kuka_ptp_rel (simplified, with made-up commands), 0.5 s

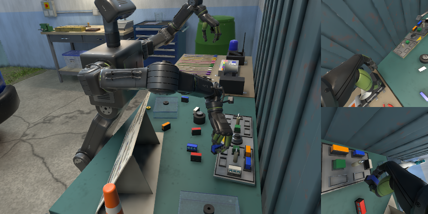R joints 103 17 -122 89 75 -92 111, 516 -169 94, -21 -22 -95, 71 -70 0, 17, tips 15 31 123, 23 64 125, 7 63 125, -10 42 56, -22 42 51. L joints 92 81 -48 102 95 -97 7, 401 418 381, 0 0 -100, -97 26 0, 35, tips 15 -22 124, 23 -72 125, 7 -72 125, -10 -40 66, -21 -39 59. Torso joints 464. Base. Camera 544 -887 660, -29 83 -48, 95 31 -5

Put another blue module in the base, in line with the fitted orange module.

R: PTP_REL {A1 0.06, A2 0.49, A3 -0.10, A4 0.32, A5 -0.16, A6 0.26, A7 -0.05}
R: GRIP(2.2)
L: PTP_REL {A1 0.26, A2 -0.40, A3 0.07, A4 0.43, A5 -0.20, A6 -0.35, A7 0.68}
SET_base({forward 2.9, left 115.4, turn_left 0.00})
